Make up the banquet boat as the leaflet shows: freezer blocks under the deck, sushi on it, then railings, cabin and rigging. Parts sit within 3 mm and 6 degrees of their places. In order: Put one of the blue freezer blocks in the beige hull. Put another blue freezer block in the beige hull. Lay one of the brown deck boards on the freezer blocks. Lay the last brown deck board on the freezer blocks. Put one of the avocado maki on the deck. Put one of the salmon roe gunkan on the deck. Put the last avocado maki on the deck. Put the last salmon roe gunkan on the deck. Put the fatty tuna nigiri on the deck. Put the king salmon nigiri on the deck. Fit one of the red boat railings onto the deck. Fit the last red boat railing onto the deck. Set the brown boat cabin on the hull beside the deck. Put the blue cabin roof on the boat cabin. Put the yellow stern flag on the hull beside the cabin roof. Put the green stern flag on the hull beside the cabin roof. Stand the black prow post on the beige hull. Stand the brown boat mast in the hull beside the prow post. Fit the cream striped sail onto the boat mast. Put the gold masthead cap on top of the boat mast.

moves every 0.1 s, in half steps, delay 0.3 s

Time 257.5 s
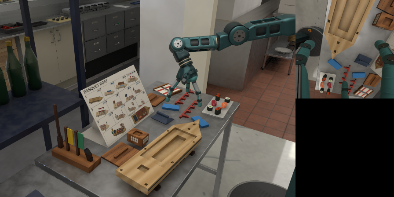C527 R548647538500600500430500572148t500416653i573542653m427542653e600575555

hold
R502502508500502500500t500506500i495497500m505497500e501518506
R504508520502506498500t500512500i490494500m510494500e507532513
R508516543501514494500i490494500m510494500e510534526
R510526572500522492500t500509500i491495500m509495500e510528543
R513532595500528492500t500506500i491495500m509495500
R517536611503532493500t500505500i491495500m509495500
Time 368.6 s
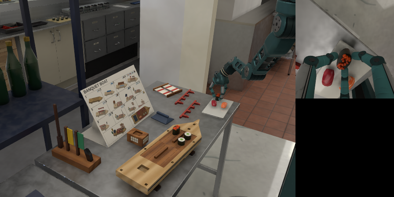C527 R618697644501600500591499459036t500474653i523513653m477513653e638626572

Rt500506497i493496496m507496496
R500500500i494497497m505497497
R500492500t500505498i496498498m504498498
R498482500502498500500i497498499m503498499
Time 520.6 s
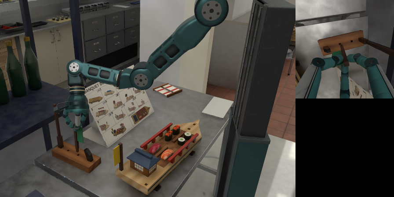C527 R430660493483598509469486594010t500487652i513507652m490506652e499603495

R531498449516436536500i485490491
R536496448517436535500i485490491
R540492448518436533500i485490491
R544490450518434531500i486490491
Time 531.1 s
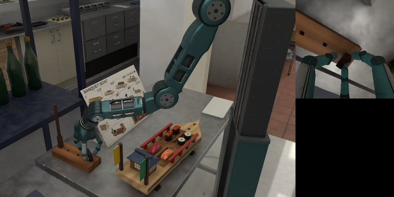C527 R442691486501600500587499450040t500472652i524514653m476514652e520616484

hold
Rt500504500i495497500m504498500
hold
Rt500504500
Rt500504500i495497500m504498500
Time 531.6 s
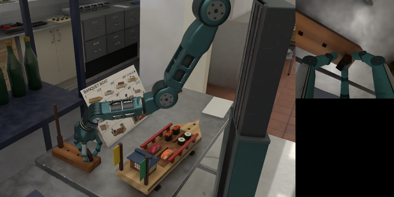C527 R441692486501600500587500450040t500472652i524514653m476514652e520616484

Rt500504500i495497500m504498500
Rt500504500i495497500m504498500
Rt500504500i495497499m504498500
Rt500504500i495497499m504498500
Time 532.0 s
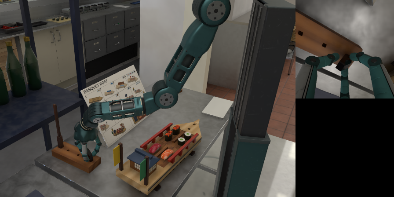C527 R442692486501600500587500450028t500477652i519511653m480512652e520616484

Rt500504500i495497500m504498500
Rt500504500i500500499m501500500
R500500500t500501500i498499499m502499499
Rt500503498i494497496m506497497
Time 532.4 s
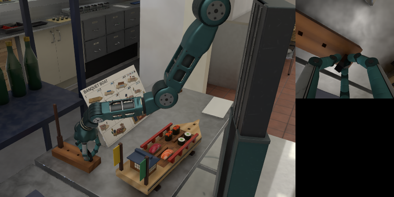C527 R442692486501600500587499450019t500482652i514508653m484509653e520616484

Rt500501498i494497497
R500498500t500502499i494497498
R500496500
R500492500
R500486500
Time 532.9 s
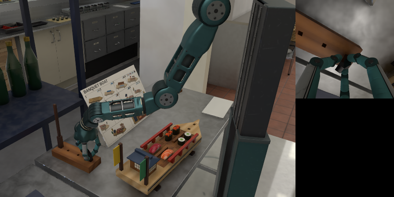C527 R442692486501600500587499450017t500484652i514508652m485509652e520616484

R500482500t500502499
R500480500
R500480500m505498498
R500482500m505498498
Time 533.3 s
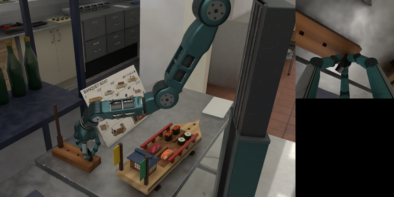C527 R442690486501600500587500450016t500484652i514508653m485509652e520616484

R500488500i494497497m505498498
R500494500i494497497m505498498
R500498500i494497497m505498498
hold
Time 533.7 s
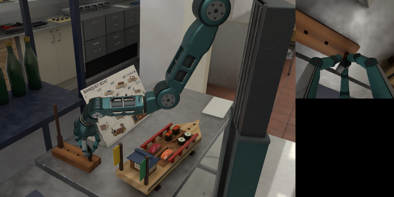C527 R442686486501600500587500450016t500484652i514508653m485509652e521617484

hold
R500496500t500505498i490495495m509496496
R501492503t500506497i489494494m511495495
R509490513498506499500i489494494m511495495
R520490532496512498500t500505498i489495494m511495495
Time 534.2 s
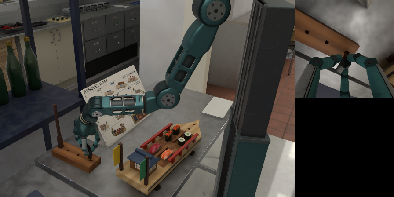C527 R442685486501600500587499450016t500484652i513508653m485509652e521617484

R544494561494524495500i489495494m511495495
R566500585491534491500i488495494m511495495
R583502595489540490500t500506498i488494494m512495495
R590500594491542491500t500507497i487494493m513494494
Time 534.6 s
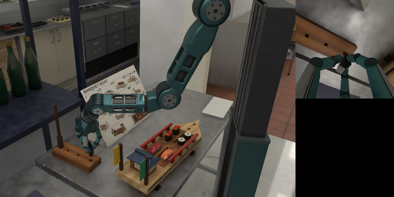C527 R444683489501600499584498446015t500485651i513507652m485509652e523618485

R594498590495540493500t500508497i485493492m515493493
R598496583495540496500t500508496i484493491m515493492
R602492578497540496500i484493491m515493492
R607488573497540496500i484493491m515493492
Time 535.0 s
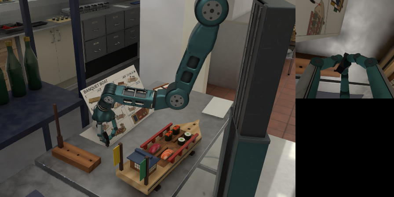C527 R461683509505599490565489425014t500486652i513507652m485509652e534621491

R609486568500540496500i484493491m515493492
R612484563502540496500i484493492m515493492
R615482557504542497500i484493492m516494492
R616482554505542498500t500507497i484493492m516494492
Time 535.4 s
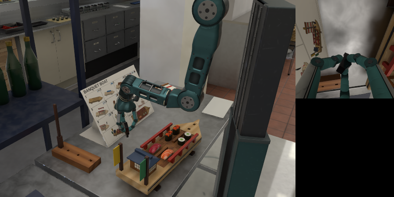C527 R483681526504599485540485409014t500486651i513507652m485508652e547623490

R619480548505544498500i484493491m516494492
R621480543508544497500i484493491m516494492
R624482537508546497500i484494491m516494492
R625482531509548495500i484494492m516494492
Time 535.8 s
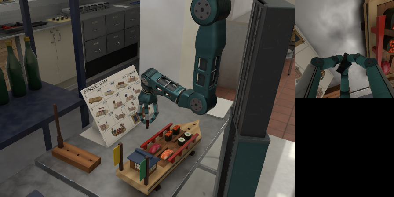C527 R508677538500599485509485402014t500486651i513507652m485508652e557623484

R625484522510546494500i484494492m516494492
R624488515510546494500i484494492m516494492
R616492507510544494500i484494491m516494492
R604498501508538493500i483494491m516494492
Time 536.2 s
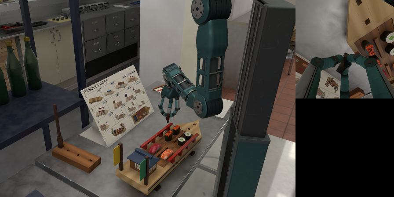C527 R534673546496599491475490404014t500486651i513507652m485508652e560622475

R572510502506526492500i483494491m516494492
R542518500503514493500i484494492m516495492
R518518500503506495500i484494492m516495492
R504514500t500503498i488496494m512496494
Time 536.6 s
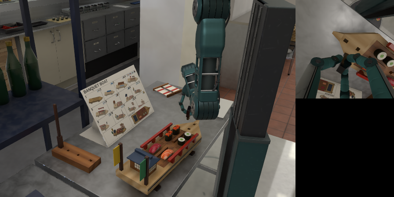C527 R559671548497600498445496417014t500486651i513507652m485508652e555621469

R499508502t500503499i487496494m513496495
Ri487496494m513496495
Ri487496493m513496494
Ri487496494m513496494
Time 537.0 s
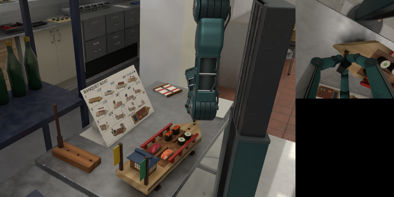C527 R565675548500600500439500420014t500486651i513507652m485508652e554621468

R502500501499500502500i487496493m513496493
R504502500497500507500i487496494m513496494
R509506500495500511500i487496494m513497494
R511508501493500514500i487496493m513497494
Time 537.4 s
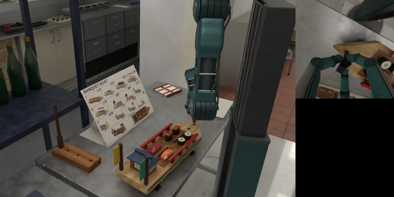C527 R565675548500600500439500420014t500485652i513507652m485508653e554621468

R508506502495500511500i486496493m513497494
R504506500497500505500t500503498i486496493m513497494
R501508498i486496493m513497494
R498508499i486496494m513497494
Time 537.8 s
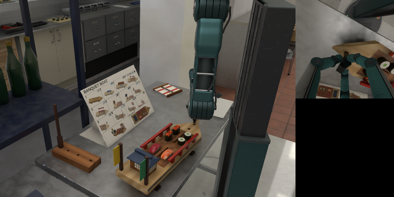C527 R566676548492600496440493421014t500485652i513507652m485508652e552622471

R498506499t500503499i486496494m513497494
R500508500i486496493m513497494
R500510500i486496493m513497494
R500510500i486496493m513497494
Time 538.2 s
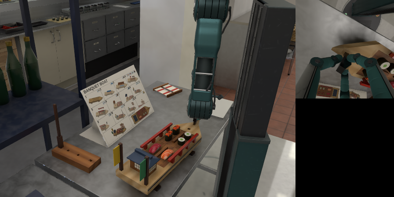C527 R567678548490599495440490421014t500485651i513507652m485508652e552622472

R500508500i486496493m513497494
R500508500i486496493m513497494
R500510500i486496493m513497494
R500510500i486496493m513497494
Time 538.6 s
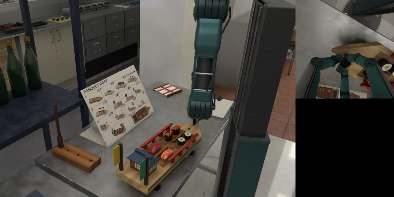C527 R567680548490599495440490421015t500485652i513507652m485509652e552622472

R502506501i486496493m514497494
Ri486496493m514497494
R500502500i486496493m514497494
Ri486496493m514497494
